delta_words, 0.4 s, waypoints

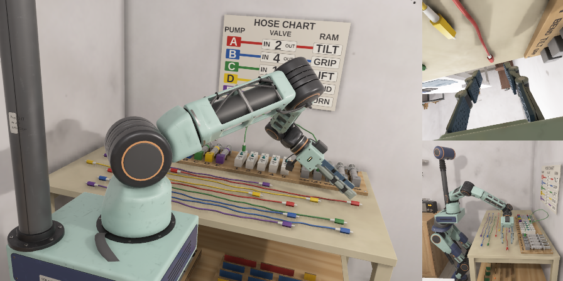R 449 442 992, 78 57 -24, 29 2 96, 50. Camera 1295, 2 31 95, 100 -7 0

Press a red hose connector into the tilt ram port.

R right 3 down 3 tipaway 0 close 9
